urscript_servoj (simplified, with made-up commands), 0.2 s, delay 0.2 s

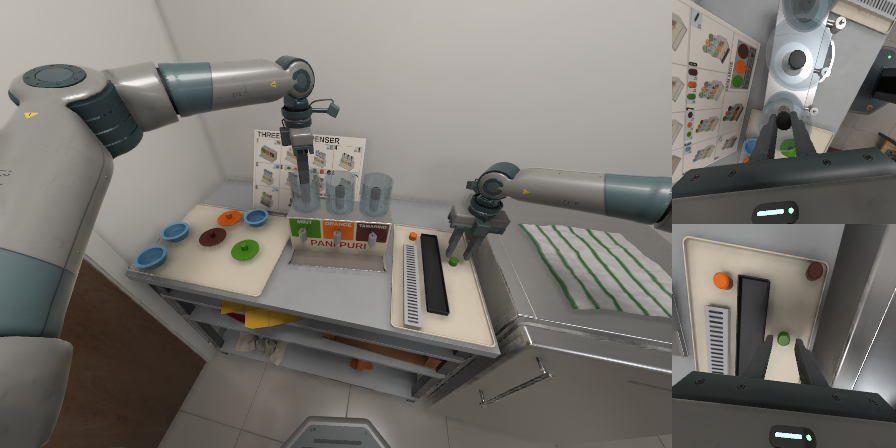R joints 98 54 -111 101 -88 75 -124, 599 -356 49, 0 0 -100, -16 -99 0, 41. L joints 108 22 -100 79 -73 90 161, 684 111 234, 0 0 -100, -96 -28 0, 25. Torso joints 630. Base. Head 2 42. Camera 140 2 581, 74 3 -67, 4 -100 0
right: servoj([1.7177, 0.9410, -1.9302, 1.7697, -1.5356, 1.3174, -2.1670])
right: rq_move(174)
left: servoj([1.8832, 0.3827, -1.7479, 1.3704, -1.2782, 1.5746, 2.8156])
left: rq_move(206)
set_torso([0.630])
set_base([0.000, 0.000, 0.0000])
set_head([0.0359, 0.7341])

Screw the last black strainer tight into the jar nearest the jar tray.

right: servoj([1.7173, 0.9402, -1.9302, 1.7682, -1.5351, 1.3174, -2.1679])
left: servoj([1.8730, 0.3891, -1.7493, 1.3826, -1.2872, 1.5577, 2.8206])
left: rq_move(218)
